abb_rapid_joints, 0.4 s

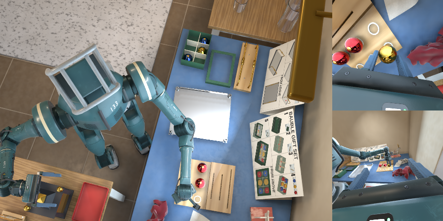R joints -29 41 52 128 -47 72 -58, 311 -301 406, 48 88 -7, 88 -48 6, 110. L joints 47 20 -44 69 -138 97 33, 546 187 94, 1 1 -100, 6 -100 -1, 51. Torso joints 456. Base. Camera 623 62 1802, -29 14 -95, 44 90 0
T_ROB_R: MoveAbsJ [-29.1,41.3,52.1,127.8,-46.6,71.8,-58.0], vmax, fine, tool0;
T_ROB_R: g_MoveTo 110.0;
T_ROB_L: MoveAbsJ [47.3,19.9,-44.0,69.3,-137.8,96.7,33.2], vmax, fine, tool0;
T_ROB_L: g_MoveTo 50.8;
Set_torso [456.5];
Set_base [0.0,0.0,0.0];

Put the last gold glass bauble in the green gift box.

T_ROB_L: MoveAbsJ [44.7,30.1,-38.4,84.2,-132.3,105.5,39.6], vmax, fine, tool0;
T_ROB_L: g_MoveTo 48.5;
Set_base [-0.1,0.1,0.0];
